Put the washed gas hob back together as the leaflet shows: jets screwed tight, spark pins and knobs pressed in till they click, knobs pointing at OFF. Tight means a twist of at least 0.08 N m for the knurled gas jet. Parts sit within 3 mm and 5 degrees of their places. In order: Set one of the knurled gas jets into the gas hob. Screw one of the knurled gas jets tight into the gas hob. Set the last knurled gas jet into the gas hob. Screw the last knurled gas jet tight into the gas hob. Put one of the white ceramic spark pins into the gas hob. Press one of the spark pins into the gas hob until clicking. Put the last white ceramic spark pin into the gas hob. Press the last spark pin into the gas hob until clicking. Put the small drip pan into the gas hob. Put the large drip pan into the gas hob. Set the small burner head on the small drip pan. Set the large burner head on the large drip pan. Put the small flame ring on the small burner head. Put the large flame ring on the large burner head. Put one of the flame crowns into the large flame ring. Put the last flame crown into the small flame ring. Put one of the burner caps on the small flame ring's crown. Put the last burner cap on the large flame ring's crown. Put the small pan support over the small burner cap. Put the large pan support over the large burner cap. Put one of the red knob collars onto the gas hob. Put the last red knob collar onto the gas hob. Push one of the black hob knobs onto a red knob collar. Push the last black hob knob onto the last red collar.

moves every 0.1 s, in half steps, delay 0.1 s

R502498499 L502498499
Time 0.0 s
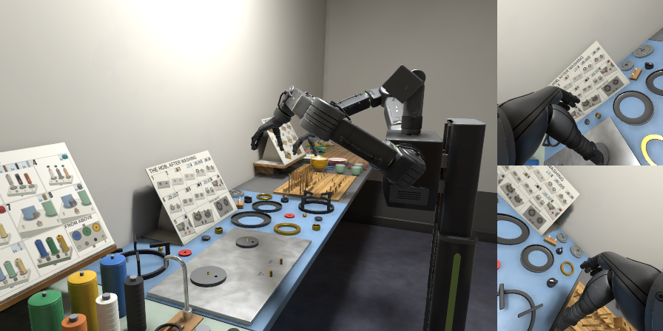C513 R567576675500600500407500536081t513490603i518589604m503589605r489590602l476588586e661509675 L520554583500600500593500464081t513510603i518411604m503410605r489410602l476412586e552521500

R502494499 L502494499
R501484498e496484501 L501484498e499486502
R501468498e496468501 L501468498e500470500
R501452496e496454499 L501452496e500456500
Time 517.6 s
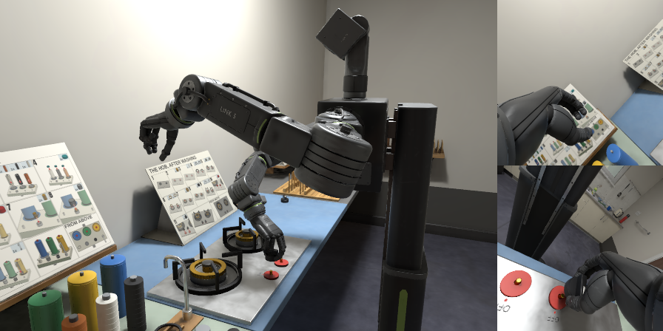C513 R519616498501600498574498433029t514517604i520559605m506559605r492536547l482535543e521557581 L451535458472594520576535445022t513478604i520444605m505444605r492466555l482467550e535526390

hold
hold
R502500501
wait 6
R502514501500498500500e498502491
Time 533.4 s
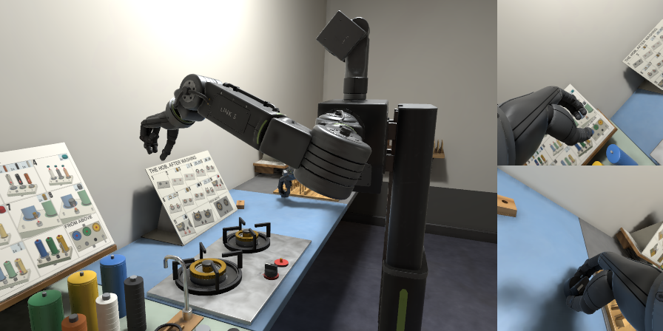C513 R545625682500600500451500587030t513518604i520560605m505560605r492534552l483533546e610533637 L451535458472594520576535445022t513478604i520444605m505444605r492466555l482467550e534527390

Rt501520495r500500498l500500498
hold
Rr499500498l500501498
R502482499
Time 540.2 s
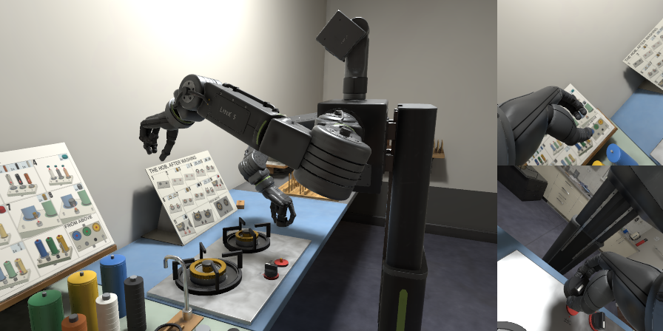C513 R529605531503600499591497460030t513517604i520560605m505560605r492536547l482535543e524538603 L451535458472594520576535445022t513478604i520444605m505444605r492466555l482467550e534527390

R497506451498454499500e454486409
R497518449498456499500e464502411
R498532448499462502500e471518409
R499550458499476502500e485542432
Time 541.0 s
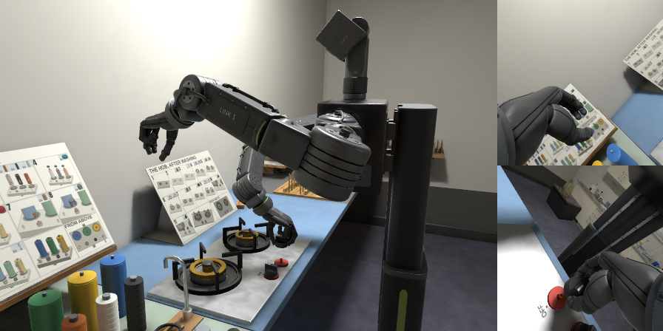C513 R527616517504600500600496495030t513517604i520560605m505560605r492536547l482535543e517545581 L451535458472594520576535445022t513478604i520444605m505444605r492466555l482467550e534527390

hold
hold
hold
hold
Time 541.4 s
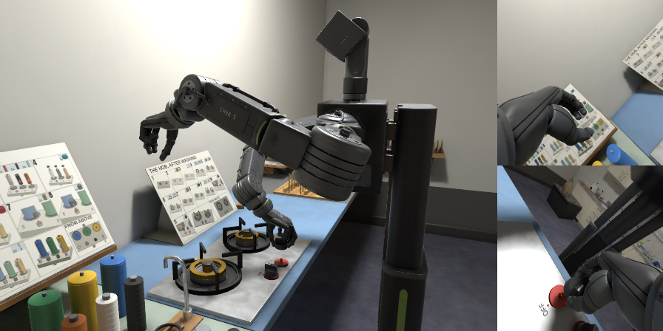C513 R527616517503600500600497495030t513517604i520560605m505560605r492536547l482535543e517546581 L451535458472594520576535445022t513478604i520444605m505444605r492466555l482467550e534527390

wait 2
R504500501
hold
R503500503
R503498503
hold
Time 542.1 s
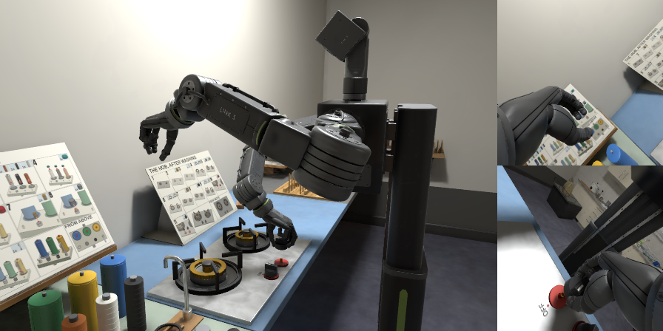C513 R527616517503600500600497495030t513517604i520560605m505560605r492536547l482535543e517546582 L451535458472594520576535445022t513478604i520444605m505444605r492466555l482467550e534527390

hold
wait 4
R502516501500504500500
R502532501501506498500
R502542501501506498500
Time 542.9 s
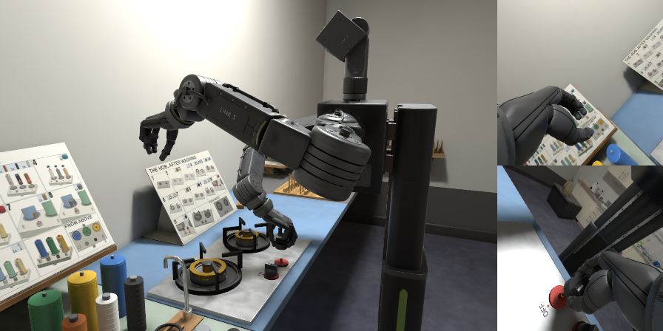C513 R527618517503600500600497494030t513517604i520560605m505560605r492536547l482535543e518547582 L451535458472594520576535445022t513478604i520444605m505444605r492466555l482467550e534527390

R502540501e510536494
R502526501
hold
hold
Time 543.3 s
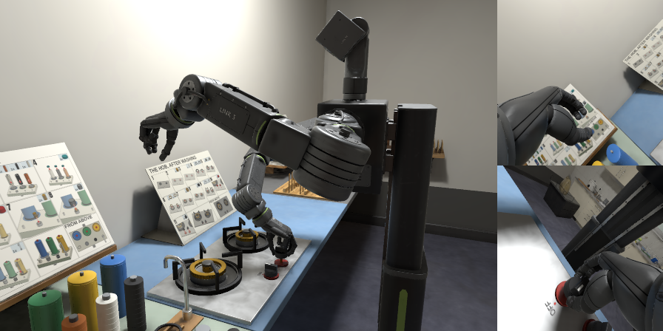C513 R527624517505600500600495492030t513517604i520560605m505560605r492536547l482535543e519552581 L451535458472594520576535445022t513478604i520444605m505444605r492466555l482467550e534527390

hold
R502500501
R502504501499502502500
R502510501
R504512501
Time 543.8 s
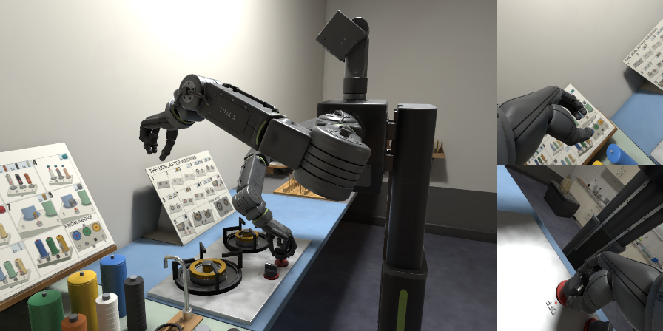C513 R527625517504600500600496491030t513517604i520560605m505560605r492536547l482535543e519553581 L451535458472594520576535445022t513478604i520444605m505444605r492466555l482467550e534527390

R504512501
R502512501
R502512501e505516497
R501512502e506516500
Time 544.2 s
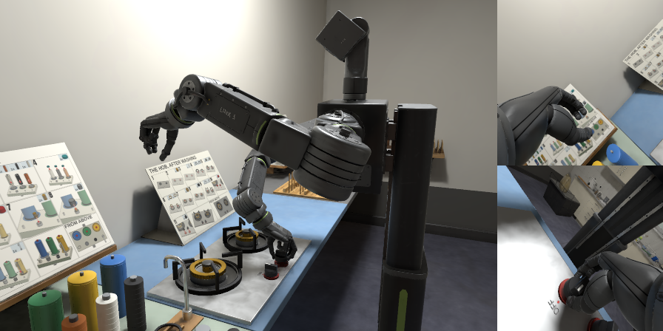C513 R527627517504600500599496491030t513517604i520560605m505560605r492536547l482535543e519554581 L451535458472594520576535445022t513478604i520444605m505444605r492466555l482467550e534527390

R501512502
hold
hold
R502500501
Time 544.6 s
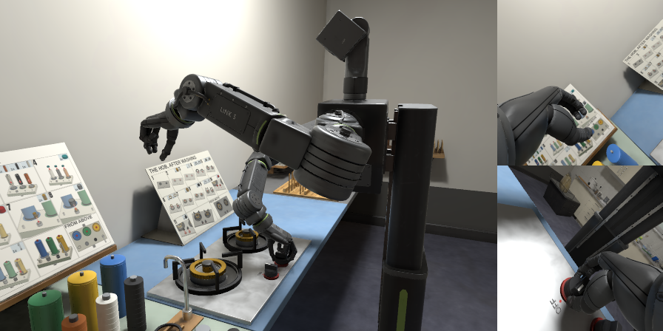C513 R527628517504600500600496491030t513517604i520559605m505560605r492536547l482535543e520556581 L451535458472594520576535445022t513478604i520444605m505444605r492466555l482467550e534527390

hold
hold
hold
hold
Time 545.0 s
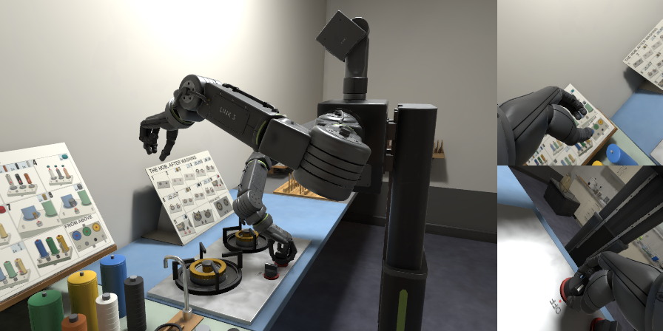C513 R527628517504600500600496491030t513517604i520559605m505560605r492536547l482535543e520556581 L451535458472594520576535445022t513478604i520444605m505444605r492466555l482467550e534527390

hold
Rt501515497i499492498m500492497
Rt500505499i500497499m500497499
Rt500499500i500501500m500501500
Rt500499500i500501500m500501500
R501500502t500498500i500502500m500502500
Rt500498500i500502500m500502500
Rt500495500i500506500m500506500r500499501l500500501
Rt500496500r500498503l501498502
Rr500498505l500499504
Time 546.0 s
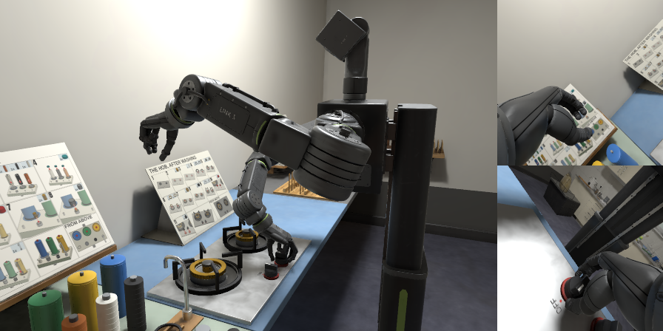C513 R527628517504600500600496491042t513511604i520566605m505566605r492535548l482534543e520556581 L451535458472594520576535445022t513478604i520444605m505444605r492466555l482467550e534527390

R502496501l500499503
R502478501
R502456501r500500502l500499504e487462503
R504428501e479432507
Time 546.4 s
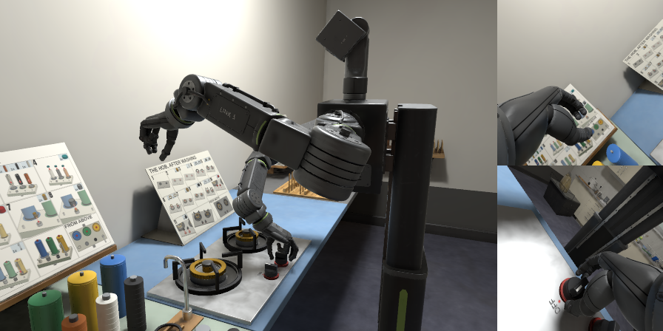C513 R527625517503600500600497491044t513511604i520567605m505568605r492534552l482533547e519553581 L451535458472594520576535445022t513478604i520444605m505444605r492466555l482467550e534527390

R506408500t500498500i500503500m500503500r500500502e476412504
R513396497t500492500i500509500m500508500r500500502e480404505
R518392495t500488500i500513500m500512500e485404502
R522396494m500510500e491414502
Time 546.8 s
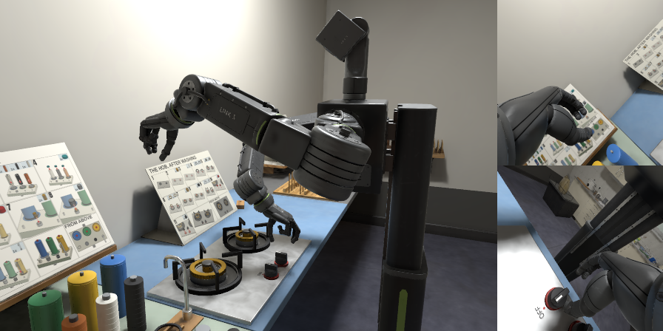C513 R529608516503600500600497491059t512504604i520576605m505575605r492534555l482532550e516537583 L451535458472594520576535445022t513478604i520444605m505444605r492466555l482467550e534527390

R522402494r500500501e495414497 Le499494502
R520420495e499430498
R516442496
R509466498
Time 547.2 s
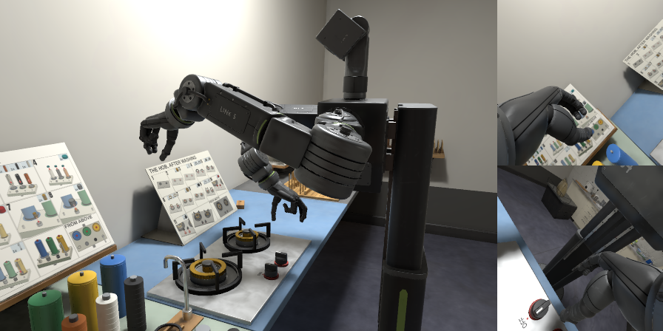C513 R532593515503600500600497491070t512498604i520581605m505580605r492534556l482532550e515524583 L451535458472594520576535445022t513478604i520444605m505444605r492466555l482467550e534527390

hold
hold
hold
hold
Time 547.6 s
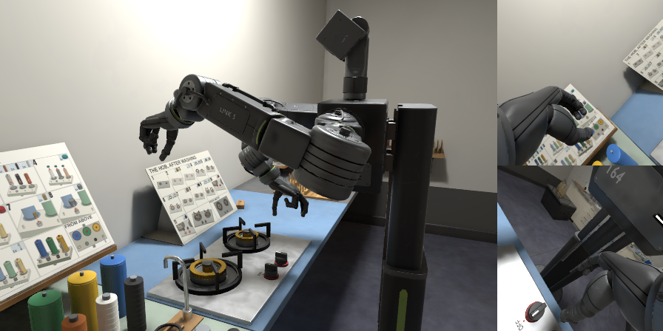C513 R532591515503600500600497491070t512498604i520581605m505580605r492534556l482532550e515523583 L451535458472594520576535445022t513478604i520444605m505444605r492466555l482467550e534527390

hold
hold
hold
hold
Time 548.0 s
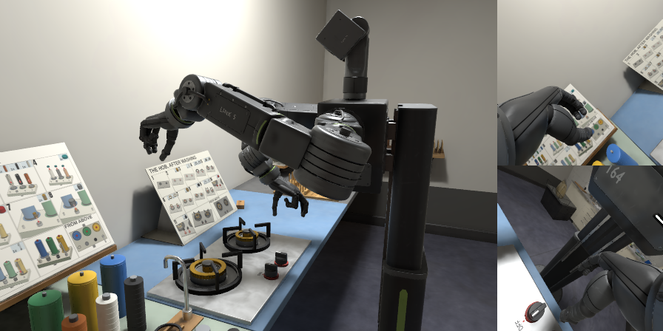C513 R532591515504600500600496491070t512498604i520581605m505580605r492534556l482532550e515523583 L451535458472594520576535445022t513478604i520444605m505444605r492466555l482467550e534527390

hold
hold
hold
hold
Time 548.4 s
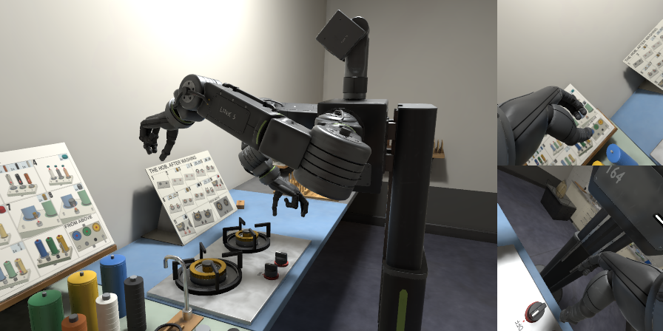C513 R532591515504600500600496491070t512498604i520581605m505580605r492534556l482532550e515523583 L451535458472594520576535445022t513478604i520444605m505444605r492466555l482467550e534527390

done
